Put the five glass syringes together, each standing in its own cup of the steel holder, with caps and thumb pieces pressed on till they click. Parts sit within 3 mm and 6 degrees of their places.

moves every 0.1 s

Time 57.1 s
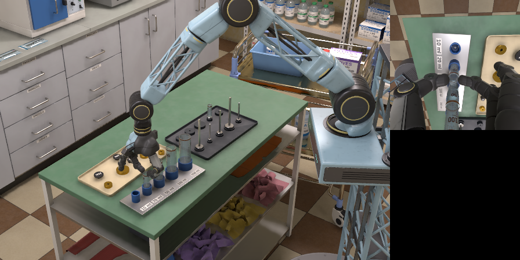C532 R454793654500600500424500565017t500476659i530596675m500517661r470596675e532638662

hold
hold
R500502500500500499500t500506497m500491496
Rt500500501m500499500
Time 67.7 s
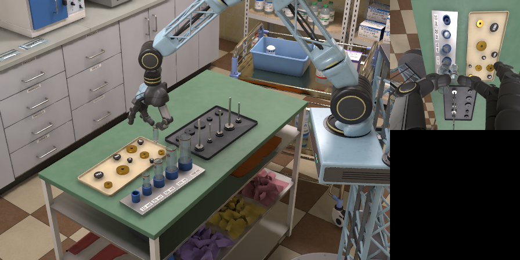C532 R461757677500600500424500566013t500479658i530595676m500515660r470595676e554619674

R476491450
R477493451
R477497452
R478506455
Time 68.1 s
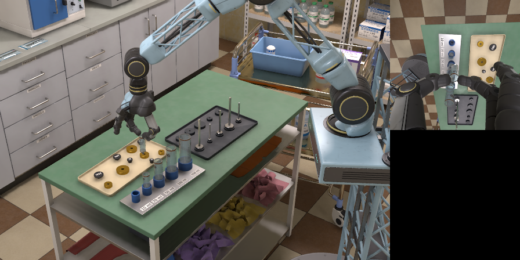C532 R452755658500600500425500566013t500479658i530595676m500515660r470595676e548622664

R481518461e479518486
R485528470e478520489
R490535480e479520491
R495539488e481520494
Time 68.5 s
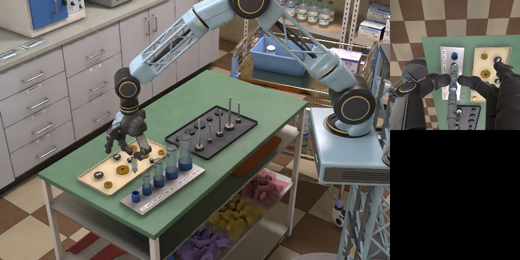C532 R445768644501600500424500566013t500479658i530595676m500515660r470595676e539630659

R497539494e483519497
R499533499e486515499
R500523500e491510500
R501516500e494507500
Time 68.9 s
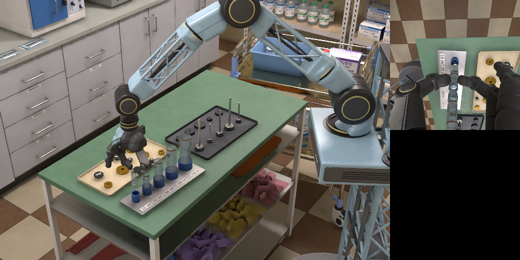C532 R444780643500600500424500565013t500479658i530595676m500515660r470595676e532637658

R501513500e495506500
R500509501e497504500
R500504501e499502500
hold
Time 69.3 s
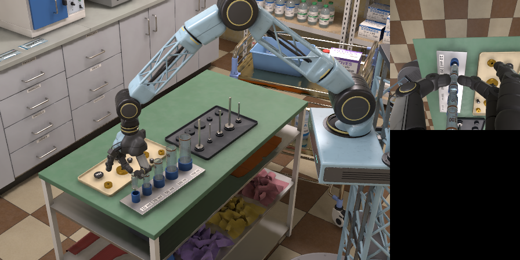C532 R444784643500600500424500565013t500479658i530595676m500515660r470595676e531639658

hold
hold
R500507501
R500513502
R500515501
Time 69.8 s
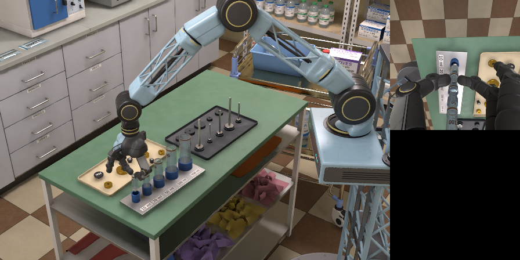C532 R444787643500600500424500565013t500479658i530595676m500515660r470595676e530641658

R500512501
R501511500
R500512500
R500513500
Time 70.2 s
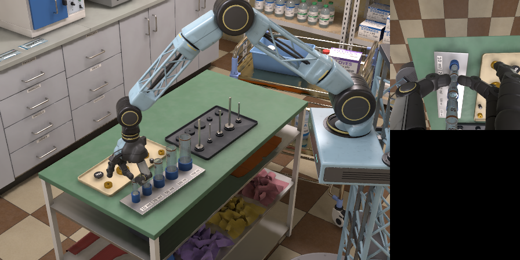C532 R444792644500600500424500565013t500479658i530595676m500515660r470595676e528644657

R500512500
R500507500
hold
hold
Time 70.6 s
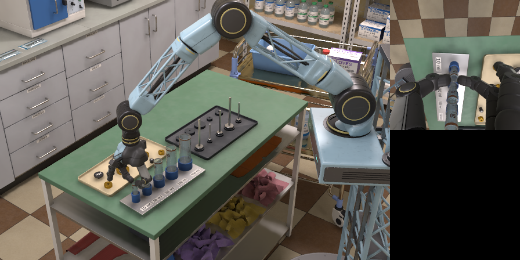C532 R444796644500600500424500565013t500479658i530595676m500515660r470595676e526646657

Rt500508496i500499500m500488494r500499500
Rt500503499m500496498
Rt500499500i500501500m500501500r500501500
Ri500501500r500501500
Rt500498500
Rm500502500
Rt500496500m500504500
Rt500495500i500509495m500507500r500509495
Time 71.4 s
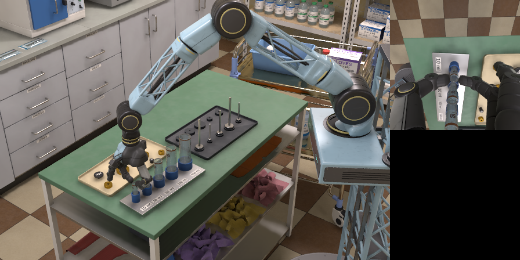C532 R444796644500600500424500565019t500477658i530596676m500518660r470596676e526646657

Rt500497500i500517491r500517491
Ri500520488r500520488
Ri500516489r500516489
Ri500511491r500511491
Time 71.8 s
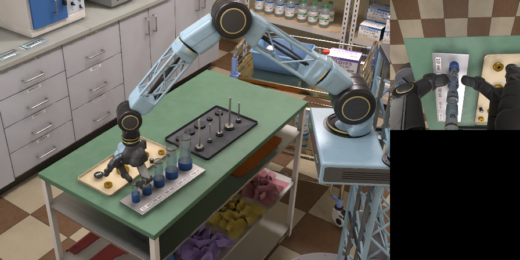C532 R444796644500600500424500565026t500474658i530617663m500523660r470617663e526646657

Ri500509493r500509493
Ri500506495r500506495
hold
hold
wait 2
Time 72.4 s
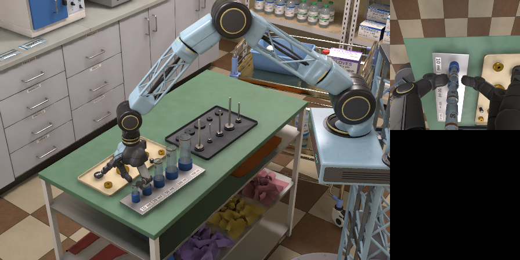C532 R444796644500600500424500565026t500474658i530624657m500523660r470624657e526646657

R500497501
R500483501
R502468502
R510462512
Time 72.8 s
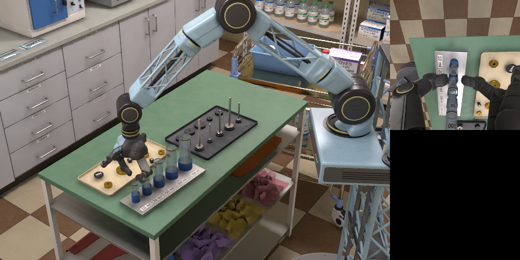C532 R445787644499600500424500565026t500474658i530624657m500523660r470624657e529641657

R517465524
R524476535e523475523
R529487541
R531493543
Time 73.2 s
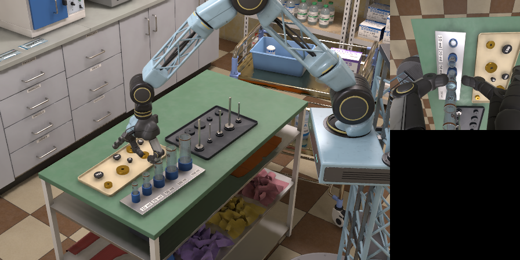C532 R456778660499600500424500565026t500474658i530624657m500523660r470624657e540630666

R531493542
R531493542
R531493543
R531494544
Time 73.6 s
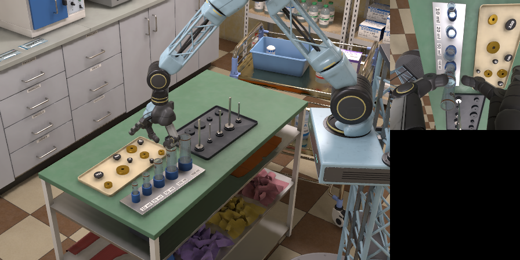C532 R469775678499600499424500565026t500474658i530624657m500523660r470624657e549623675

R531494543
R531493543
R531493543
R531493543
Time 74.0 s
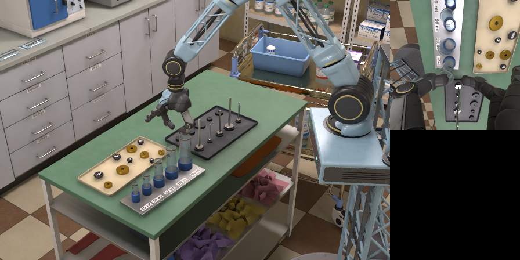C532 R483772697499600499424500565026t500474658i530624657m500523660r470624657e559617683

R530493543
R531493543
R531493543e522493519
R531493543
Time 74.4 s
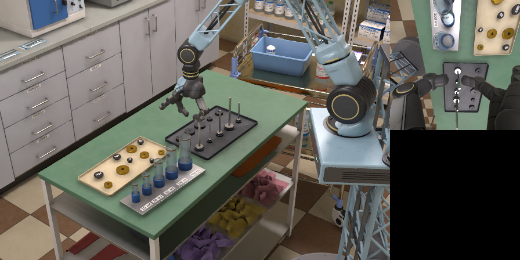C532 R496769715499600499424500565026t500474658i530624657m500523660r470624657e568613690

R531493543
R531493542
R530493542
R530493543
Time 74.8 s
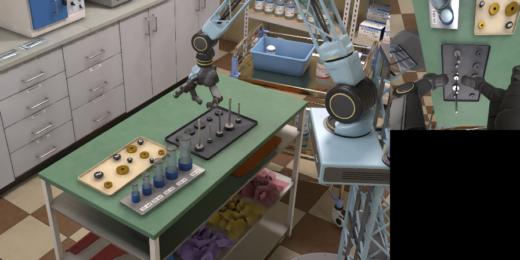C532 R510766734500600499424500565026t500474658i530624657m500523660r470624657e578611697

R531493543
R531494543
R531494543
R531493543
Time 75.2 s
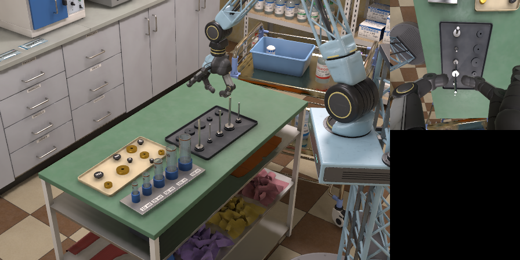C532 R521763750500600499424500565026t500474658i530624657m500523660r470624657e585610703

R531494542
R529504540e512505520
R526516536e506510525
R517525524e498512523
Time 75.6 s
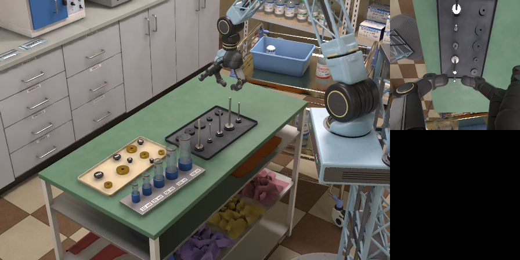C532 R535766769500600499424500565026t500474658i530624657m500523660r470624657e591612712

R507527511e492512517
R502518502e493508509
Re497502502
hold
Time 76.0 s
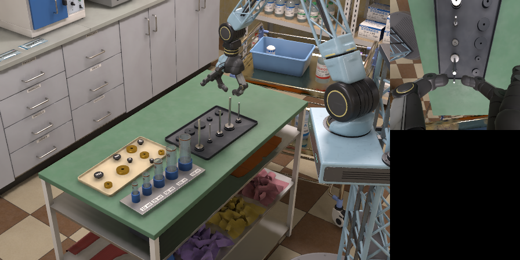C532 R536773770500600499424500565026t500474658i530624657m500523660r470624657e589615717

hold
hold
hold
R501507501t500504500m500496500
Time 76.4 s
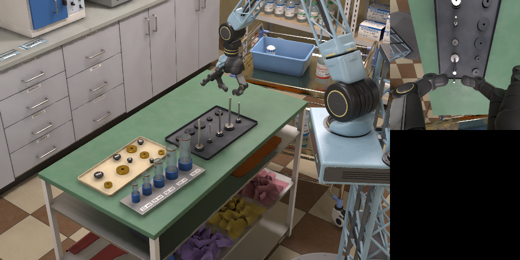C532 R536773770500600500424500565026t500474658i530624657m500523660r470624657e589615716

R501514501t500503499m500496499
R500517501t500509495i500495504m500486493r500495504
R500514501t500502500i500501500m500498500r500501500
R500508500t500503499i500500501m500495498r500500501
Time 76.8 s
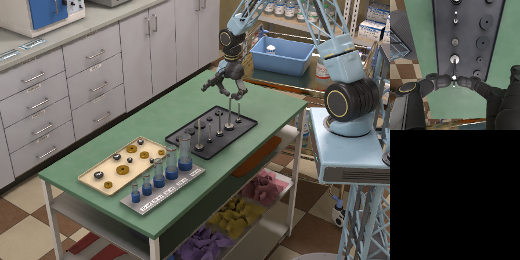C532 R536779771500600499424500565012t500480656i530622659m500515658r470622659e586618720

Rt500508496i500496504m500487494r500496504
Rt500500501i500501499m500503502r500501499
Rt500498502
Rt500498503m500505505
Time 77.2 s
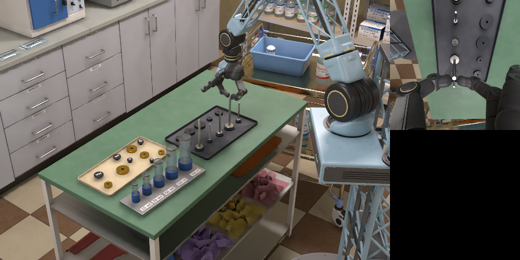C532 R536780771500600500424500565011t500481657i530621660m500516659r470621660e586619720

Rt500503501m500498502
Rt500506501
Rt500506500m500495500
Rt500505500m500495500
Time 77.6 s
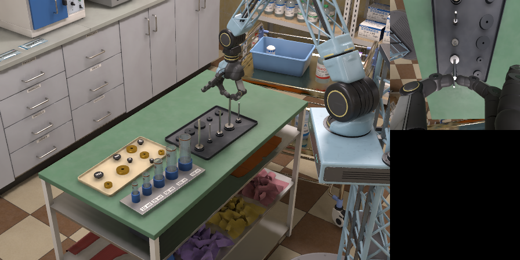C532 R536779771500600500424500565003t500485658i530621660m500512660r470621660e586619720

Rt500499500m500499500
Rt500502498i500502498m500495497r500502498
Rt500503498i500501499m500494497r500501499
Rt500504498
Ri500501499m500494497r500501499
Rt500505497i500501499m500493496r500501499
Ri500501499r500501499
R500499500t500506497i500501499m500492496r500501499
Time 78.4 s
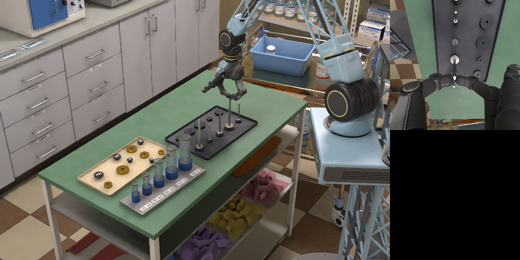C532 R536779771500600500424500565003t500485658i530618663m500511660r470618663e586619720

hold
R500498500t500507496m500490495
R500497500
R500496500t500508495i500502498m500488493r500502498
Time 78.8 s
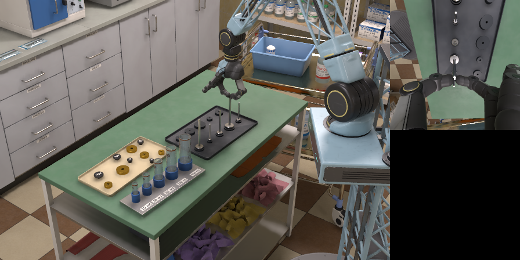C532 R536779771500600500424500565002t500485658i530616665m500511660r470616665e586618720

R500493500
R500481500t500509495i500502498m500487492r500502498
R500467499
R500456498t500510494i500504497m500485491r500504497
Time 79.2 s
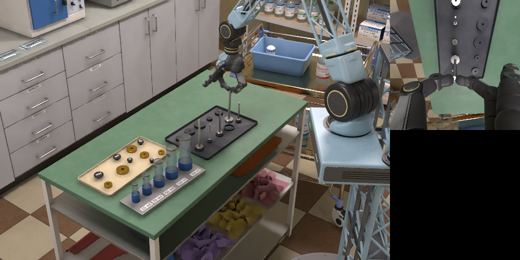C532 R536768771500600500424500565002t500486659i530613667m500511660r470613667e589614715

R499450497
R495448492i500504497m500484490r500504497
R491451485t500511493i500502498m500483490r500502498
R485457475
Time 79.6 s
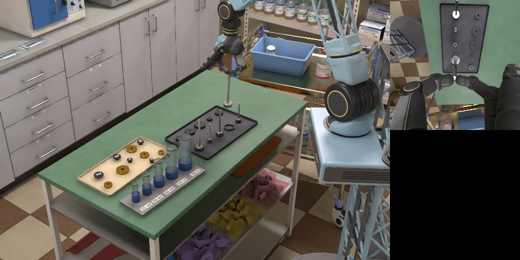C532 R534747766500600500424500565002t500486659i530614666m500511660r470614666e596606703

R480465468i500500499m500482489r500500499
R476474462t500512492m500481488
R473482458
R472489456t500513491i500504497m500480487r500504497e500496484
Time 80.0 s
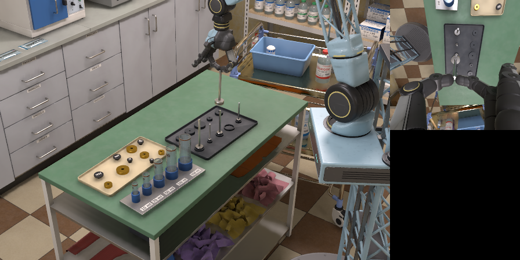C532 R523737749500600500424500565002t500486659i530610669m500511660r470610669e598601691

R472492455
R473493455t500514491i500504497m500479486r500504497
R472493455
R472493455t500515490i500503498m500477485
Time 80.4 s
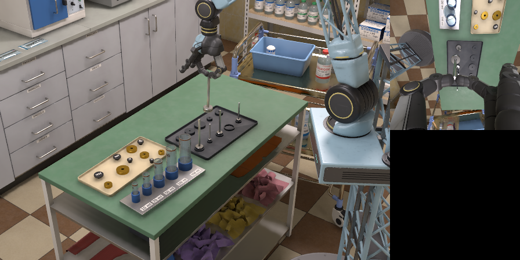C532 R511734730500600500424500565002t500486659i530610669m500511660r470610669e596600685

R473493455
R473493455t500516489i500502498m500476484r500502498
R472493455
R472493455t500517488m500475482
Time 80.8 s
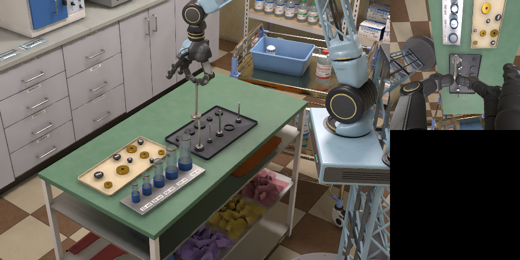C532 R499731710500600500424500566002t500486659i530612667m500511661r470607671e593600680

R472494456i500496503m500474482r500504497
R476499461i500493504m500474481
R480504468
R489510482t500518487i500497502m500473480r500504497
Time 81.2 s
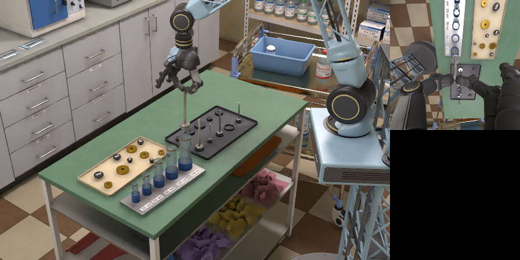C532 R489731694500600500424500565002t500486659i530605671m500511661r470607671e587601677

R496513494t500519486i500495502m500472479
R500512500
R500510500i500496502m500471478r500504498
R500506500t500520485i500497502m500470477
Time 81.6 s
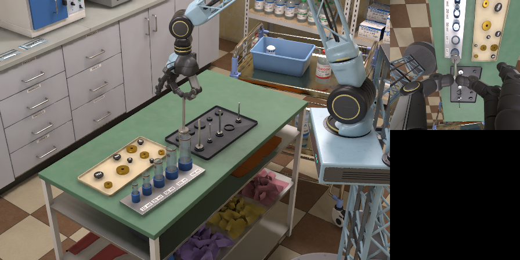C532 R488736694500600500424500565002t500486659i530601673m500511661r470608670e584603678

R500502500
Ri500496502m500469476r500499500
Rt500521484r500496502
R500501500i500497501m500468475r500495503
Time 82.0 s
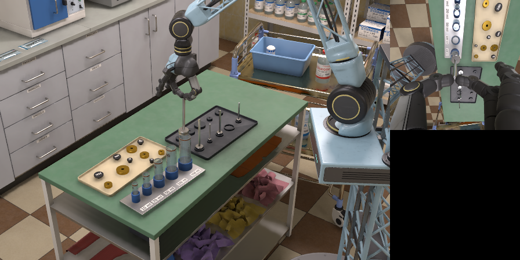C532 R488736694500600500424500565002t500486659i530598675m500511661r470607670e583603678

R500506501499500499500t500522483m500468474r500493504e495503507
R500512502499500497500e490506510
R500515502499500498500
R500517500i500499500r500496502
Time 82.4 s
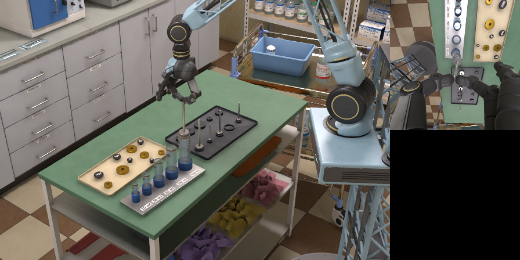C532 R488741694502600498424503565002t500486659i530596676m500511660r470601674e580605681

R501526500
R500536501
R500545501
R501548500r500498501
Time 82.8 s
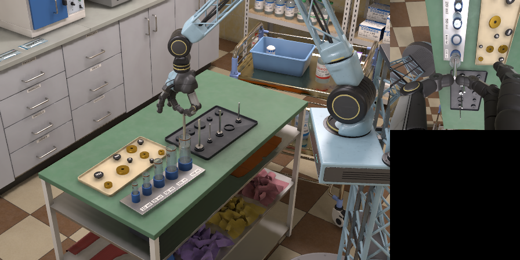C532 R488756694503600498424503565002t500486659i530595676m500511660r470598675e573609684

R501546500
R500543500
R500534500
R501525500
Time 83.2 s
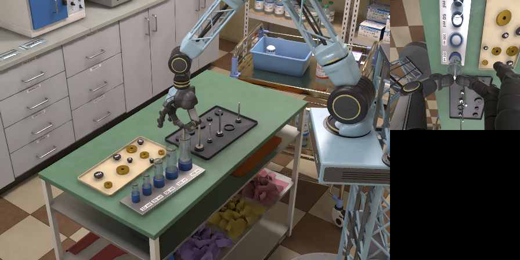C532 R488770694503600498424503565002t500486659i530595676m500511660r470597676e564615687

R502514500
R501506500
R500503499
R500500499
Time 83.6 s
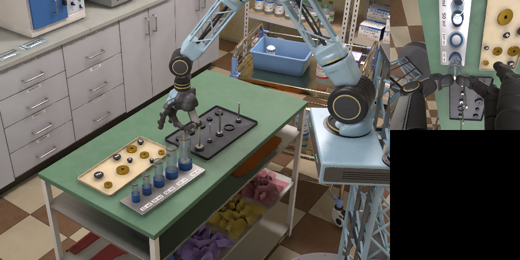C532 R488772694502600498424503565002t500486658i530595676m500511660r470597676e563616687

hold
R500500500
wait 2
Rt500512493m500481489
Rt500500499m500499500
Rt500499500m500501500
hold
Rt500499500m500502500
Rt500498500i500502499m500502500r500502499
Rt500494500i500504498m500506500r500503498
Rt500493500i500516492m500506500r500515491
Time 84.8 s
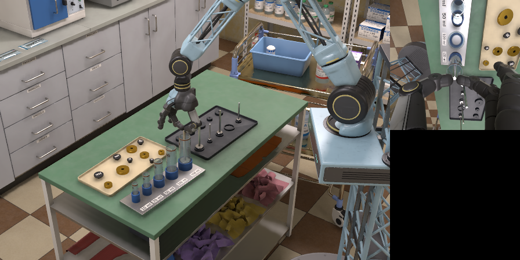C532 R488772694502600498424503565007t500483658i530596675m500514660r470598675e563616687

Rt500496500i500520489r500519488
Ri500516490
Ri500514489r500514490
Ri500510492r500509492
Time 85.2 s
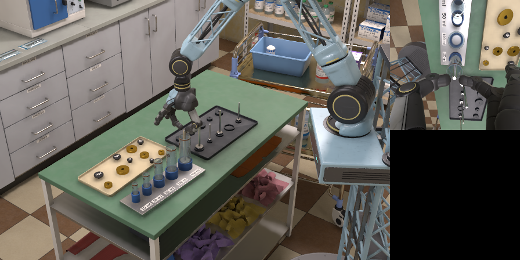C532 R488772694502600498424503565016t500479658i530616664m500518661r470618663e563616687

Ri500508494r500507494
Ri500504497
Rr500505496
hold
